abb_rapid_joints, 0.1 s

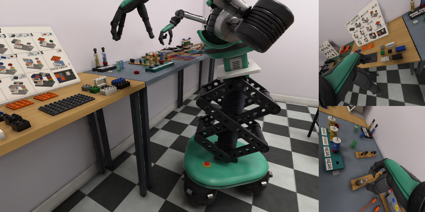R joints 135 96 -104 126 95 -68 3, 455 -312 939, 0 0 -100, 88 48 0, 32, tips 15 23 125, 24 70 125, 6 70 125, -9 41 66, -21 39 60. L joints 121 114 -69 130 92 -89 27, 361 431 1021, -1 -1 -100, -98 -19 1, 96, tips 15 12 123, 21 -106 124, 4 -106 125, -13 -107 122, -28 -104 102. Torso joints 148. Base. Camera 90 1010 1042, 28 -87 -41, -95 -30 -3
T_ROB_R: MoveAbsJ [134.5,95.8,-103.6,125.9,95.4,-67.7,2.9], vmax, fine, tool0;
T_ROB_R: g_MoveTo 31.7;
T_ROB_R: Set_thumb [15.1,23.4,124.6];
T_ROB_R: Set_index [23.7,70.0,125.4];
T_ROB_R: Set_middle [6.5,70.2,125.2];
T_ROB_R: Set_ring [-9.5,40.7,66.4];
T_ROB_R: Set_little [-21.4,39.1,60.0];
T_ROB_L: MoveAbsJ [121.0,113.6,-68.8,130.1,91.9,-89.4,27.2], vmax, fine, tool0;
T_ROB_L: g_MoveTo 96.0;
T_ROB_L: Set_thumb [15.1,12.0,123.1];
T_ROB_L: Set_index [21.1,-105.7,124.2];
T_ROB_L: Set_middle [4.0,-106.2,125.3];
T_ROB_L: Set_ring [-12.5,-106.9,121.6];
T_ROB_L: Set_little [-28.1,-104.4,102.2];
Set_torso [147.6];
Set_base [0.0,0.0,0.0];

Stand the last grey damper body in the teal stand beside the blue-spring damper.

T_ROB_R: MoveAbsJ [134.0,96.1,-103.9,126.2,94.9,-67.1,2.9], vmax, fine, tool0;
T_ROB_R: g_MoveTo 31.5;
T_ROB_R: Set_thumb [15.2,23.3,124.6];
T_ROB_R: Set_index [23.9,69.3,125.4];
T_ROB_R: Set_middle [6.5,70.4,125.3];
T_ROB_R: Set_ring [-9.5,40.7,66.5];
T_ROB_R: Set_little [-21.1,39.1,60.3];
Set_base [-0.1,0.0,0.0];
